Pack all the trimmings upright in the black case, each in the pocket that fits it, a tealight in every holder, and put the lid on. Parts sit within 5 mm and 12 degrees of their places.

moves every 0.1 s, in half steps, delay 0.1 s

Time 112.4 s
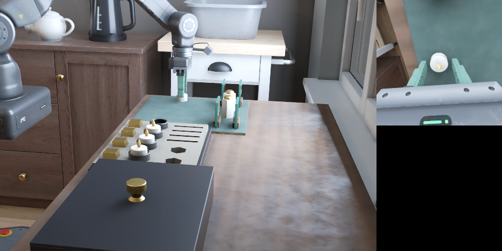C519 R495613649500600500486499401050e436486631

hold
R498498498500500500484
hold
hold
hold
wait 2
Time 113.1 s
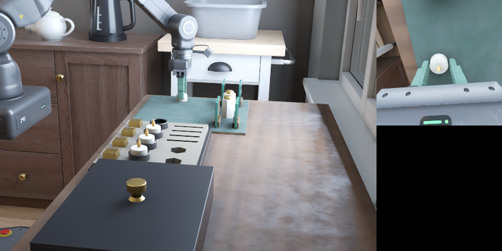C519 R495614649500600499486499401036e436486631

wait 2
R497482494
R496466484
R492454461
R490450437
R486452419
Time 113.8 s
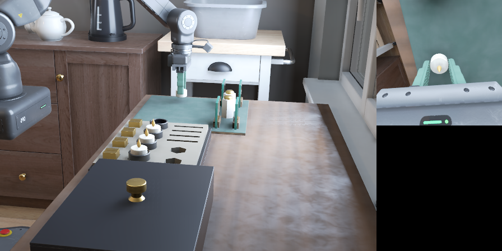C519 R495608645500600500486500401036e434481628

R483460407
R482468401
R482474399
R482478397
R482478397
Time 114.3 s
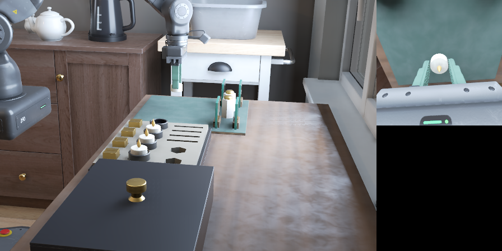C519 R491598620500600500486500401036e429470613

R482480397
R482484397
R484486397
R484488397
R484490397
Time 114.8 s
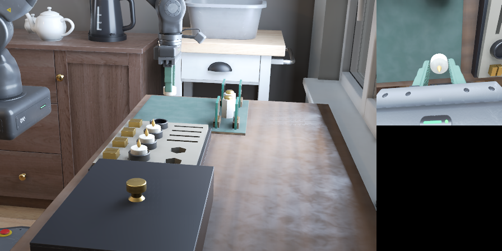C519 R486594591500600500486500401036e426465597

R482496395
R482502399
R483508405
R486516421
R490524441
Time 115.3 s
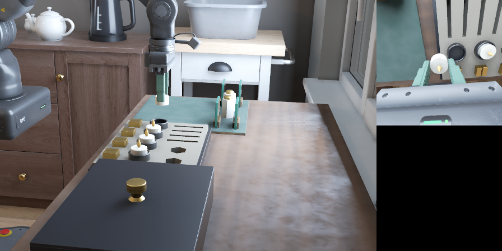C519 R482593564500600500486500401036e426464583

R493526467
R497522486
R498512496
hold
hold
